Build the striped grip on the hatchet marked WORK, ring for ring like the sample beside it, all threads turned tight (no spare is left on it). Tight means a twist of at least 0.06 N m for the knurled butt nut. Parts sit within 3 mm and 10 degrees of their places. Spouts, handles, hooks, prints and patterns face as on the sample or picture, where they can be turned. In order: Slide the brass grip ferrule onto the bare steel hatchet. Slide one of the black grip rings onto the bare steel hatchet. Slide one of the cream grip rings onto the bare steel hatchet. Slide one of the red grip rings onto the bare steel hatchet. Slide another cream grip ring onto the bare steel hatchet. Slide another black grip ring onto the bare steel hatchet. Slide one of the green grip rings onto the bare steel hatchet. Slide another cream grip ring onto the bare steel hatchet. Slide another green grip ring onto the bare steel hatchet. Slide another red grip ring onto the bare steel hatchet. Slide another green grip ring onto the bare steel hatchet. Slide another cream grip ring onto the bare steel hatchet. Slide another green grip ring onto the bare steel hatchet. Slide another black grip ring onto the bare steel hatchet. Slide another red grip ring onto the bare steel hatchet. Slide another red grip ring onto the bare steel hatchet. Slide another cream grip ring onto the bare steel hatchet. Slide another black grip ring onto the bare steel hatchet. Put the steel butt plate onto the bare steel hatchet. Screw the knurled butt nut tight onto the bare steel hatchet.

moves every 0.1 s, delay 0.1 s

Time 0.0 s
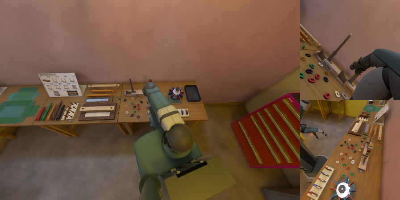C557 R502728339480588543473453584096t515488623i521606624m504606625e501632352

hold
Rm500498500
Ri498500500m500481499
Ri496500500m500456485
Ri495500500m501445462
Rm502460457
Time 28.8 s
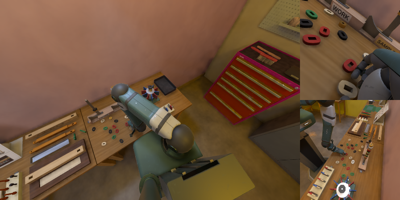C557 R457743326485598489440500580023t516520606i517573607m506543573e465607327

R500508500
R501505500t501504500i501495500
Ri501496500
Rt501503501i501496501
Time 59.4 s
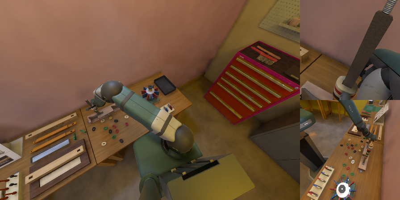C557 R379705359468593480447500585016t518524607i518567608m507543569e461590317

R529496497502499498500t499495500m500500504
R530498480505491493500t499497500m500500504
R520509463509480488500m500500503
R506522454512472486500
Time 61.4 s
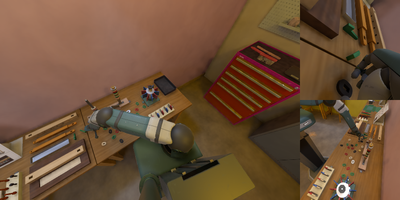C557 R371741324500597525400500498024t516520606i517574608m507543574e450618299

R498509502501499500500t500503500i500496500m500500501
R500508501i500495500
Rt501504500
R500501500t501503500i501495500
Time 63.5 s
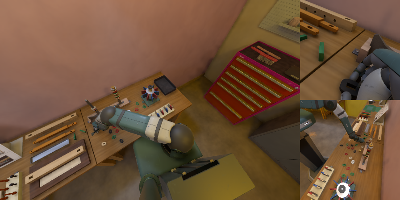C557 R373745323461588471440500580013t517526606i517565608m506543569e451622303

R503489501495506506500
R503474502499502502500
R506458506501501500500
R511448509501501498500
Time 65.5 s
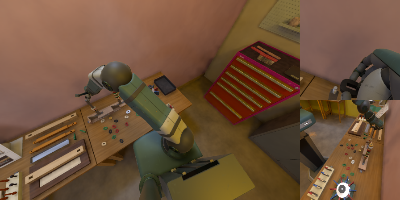C557 R382666363460590480456500590013t517526606i517565608m506543569e474563311

hold
hold
R495500495500498499500
R490501489500497499500
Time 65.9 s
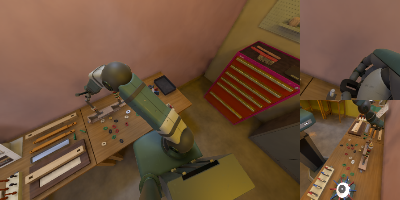C557 R381667363460590481456500590013t517526606i517565608m506543569e474563312

R488502487501496499500
R490502488501496499500
R494502493
R498502497
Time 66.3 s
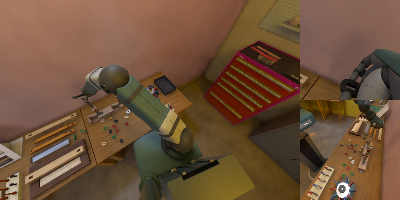C557 R377667358463591479451500587013t517526606i517565608m506543569e471565311

R500503499
R500503500
R500504500
R500506500
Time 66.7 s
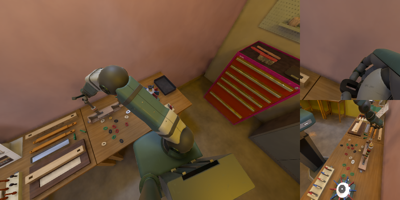C557 R377669358463591479451500587013t517526606i517565608m506543569e471565311

R501508500
R501510500499501501500
R501510500497506506500
R500512500494510511500
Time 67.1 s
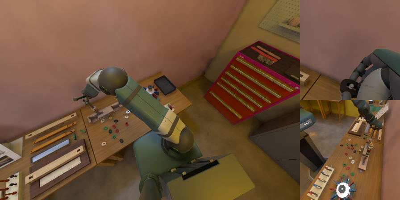C557 R377672358461590479452500588013t517526606i517565608m506543569e470567311

R501522500495509510500
R501534500
R500541501
R500542501
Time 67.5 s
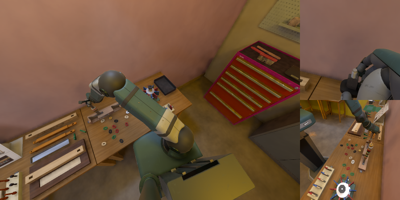C557 R376683358450584479461500592013t517526606i517565608m506543569e467573313

R501541500
R501538500
R500530500
R501519500
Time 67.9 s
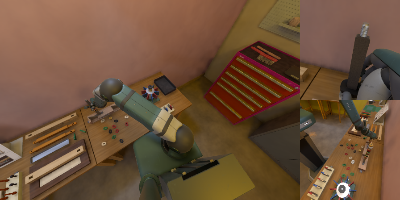C557 R376698358450584479461500592013t517526606i517565608m506543569e462585316

R501509500
hold
hold
Ri500498500
R501501500500500499500i500500501
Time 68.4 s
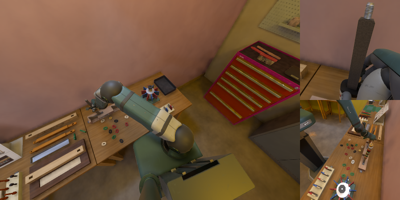C557 R376703358450584479461500592013t517526606i518565607m506543569e461589317

R501501500500499498500t500498500i500502500
R502501501t500499500i500501500
R511499505500502500500t499497500i499503500
R522498507499504501500t499495500i499504500
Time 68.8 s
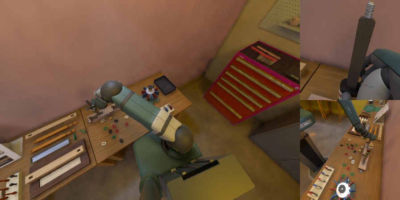C557 R377703358451585479460500592015t517525606i518567607m506543568e461589317

R529504495500502500500t499493500i499508500m500500503
R531514480502497497500t500496500m500500504
R530522466503493495500m500500504
R528527458503490493500m500500503
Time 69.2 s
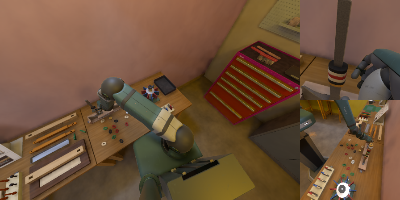C557 R389706354453586480460500592025t516519606i516574607m506543572e463585317

R528529454503489493500
R528529454503488493500
R527528454504488494500
R527528454504487494500
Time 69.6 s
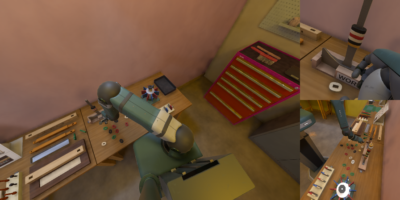C557 R402719335465591478446500584025t516519606i516575607m506543574e460587313

R527529453504486494500
R527529453504486494500
R527528454505485495500
R525526457505485496500
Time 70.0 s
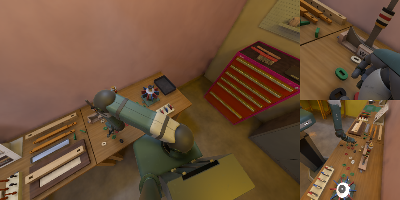C557 R414731316478595478430500571025t516519606i516575607m506543574e455593307

R519520466504488497500
R514514475502492497500
R507507486501495498500
hold
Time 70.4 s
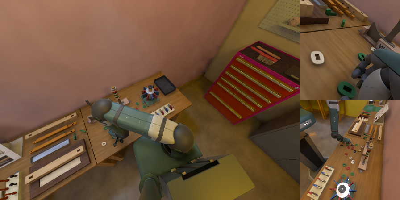C557 R421739303485597480419500559025t516519606i516575607m506543574e451600301

hold
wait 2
R496505505499503501500t500501500
R493509510498506502500i500498500m500500499
R494510509498505502500t500502500m500500501
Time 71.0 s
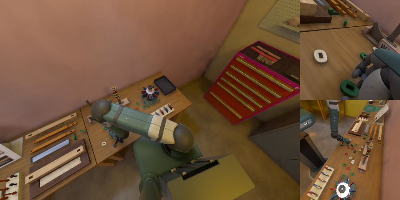C557 R421739303486597480419500559025t516519606i516575607m506543574e451602301

R497509505t500501500m500500499
R499509502500501500500t500503500i500496500m500500501
R500508501t501503500i501495500
Ri501495500
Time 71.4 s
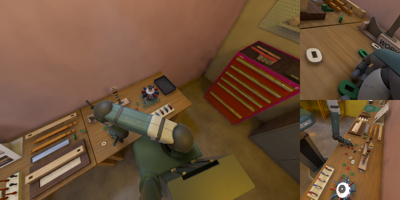C557 R419744306483596479423500563022t516521606i517572607m506543574e451606302

R501501500t501503500i501495500
Rt500503500i500495500
Rt500503500i500495500
Rt500501500i499500500
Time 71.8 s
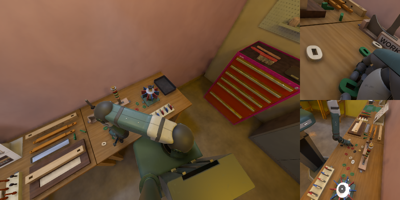C557 R419745306483596479423500563015t517525606i518566607m506543574e451607302

Ri500499499m500500499
R500500500500501500500m500500497
R500500500497504502500t500502499i501497499
R500501500494509505500m500500497
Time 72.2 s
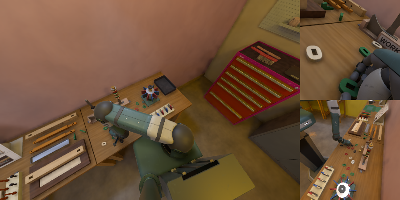C557 R419745306482596479423500564014t517525606i517565607m506543573e451607302

R501501500491513509500t500501500m500500497
R501501500490515511500
R501501500491513511500m500501498
R501500501493510509500
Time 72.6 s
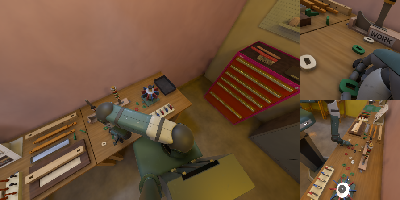C557 R419745305468591472434500576013t517526606i518565607m506543569e450611303

R500489503496506505500
R497475506
R490461516501502500500
R484454525501503499500
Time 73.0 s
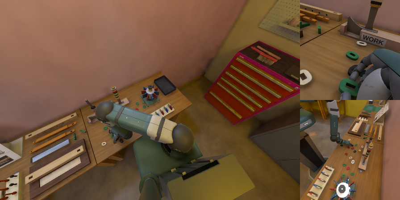C557 R418738307458586470442500582014t517526606i518565607m506544568e451609303

R480451531501504498500
R479451532501504498500
R479450532501503498500
R480450533501503498500
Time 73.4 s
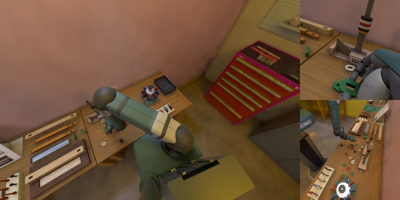C557 R409717320458587474447500585014t517526606i518565607m506544568e457588307

R480450534501503499500
R479450534501503499500
R479450533501502498500
R480450533501502498500
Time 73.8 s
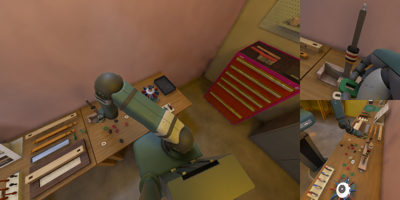C557 R400696334459588476451500587014t517526606i518565607m506544568e466571308

R480450533501502499500
R479452535501502499500
R477457536501502498500
R477462538501502498500
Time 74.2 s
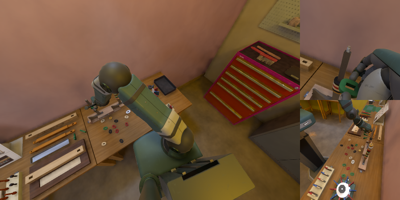C557 R392676349460589479453500588014t517526606i518565607m506544568e474560308

R480475534501502499500
R485488526
R492497515501501500500
R497499506
